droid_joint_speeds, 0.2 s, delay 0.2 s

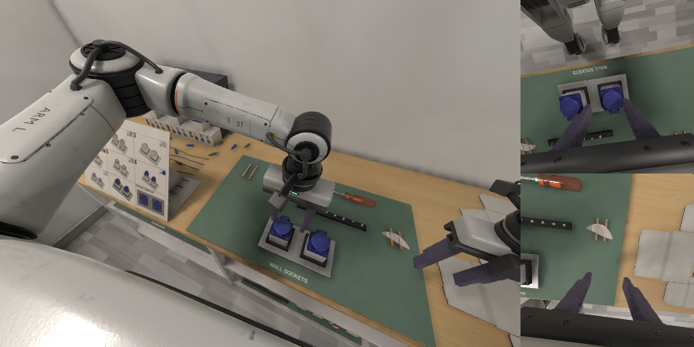R joints 85 74 -90 122 -94 87 56, 366 -323 116, -1 0 -100, -13 -99 0, 66. L joints 99 18 -101 108 -85 79 -98, 372 21 133, 0 0 -100, 12 99 0, 66. Torso joints 378. Base. Camera 145 25 546, 64 21 -74, 31 -95 0

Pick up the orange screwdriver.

[0.01, -0.28, -0.01, -0.15, 0.01, 0.01, -0.03, 0.49, 0.02, 0.19, -0.03, 0.15, -0.02, -0.01, 0.12, 0.49, 0.002, 0.000, 0.000, -0.14]
